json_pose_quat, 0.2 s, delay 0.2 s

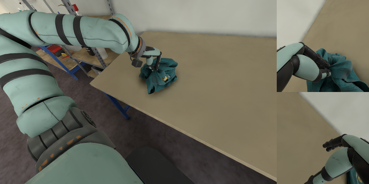R 402 -51 323, 0 0 -100, 100 0 0, 81, tips 13 -10 103, 18 89 104, 3 90 105. L 448 249 158, 4 -1 -100, -96 29 -4, 1, tips 12 -32 104, 19 -43 106, 3 -48 103. Base. Head 42 42. Camera 197 58 430, 35 50 -80, 64 -74 -19
{"right": {"position": [0.402, -0.051, 0.323], "rotation": [0.000, -0.707, -0.707, 0.002], "gripper": 0.081, "thumb": [0.013, -0.010, 0.103], "index": [0.018, 0.089, 0.104], "middle": [0.003, 0.090, 0.105]}, "left": {"position": [0.448, 0.249, 0.158], "rotation": [0.014, -0.594, 0.804, -0.015], "gripper": 0.001, "thumb": [0.012, -0.032, 0.104], "index": [0.019, -0.043, 0.106], "middle": [0.003, -0.048, 0.103]}, "base": [0.000, 0.000, 0.000], "head": [0.732, 0.732]}

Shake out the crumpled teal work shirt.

{"right": {"position": [0.402, -0.052, 0.323], "rotation": [0.000, -0.707, -0.707, 0.001]}, "left": {"position": [0.487, 0.243, 0.232], "rotation": [0.034, -0.601, 0.798, -0.040], "gripper": 0.000, "thumb": [0.018, -0.067, 0.084], "index": [0.015, -0.018, 0.092], "middle": [0.004, -0.040, 0.100]}}
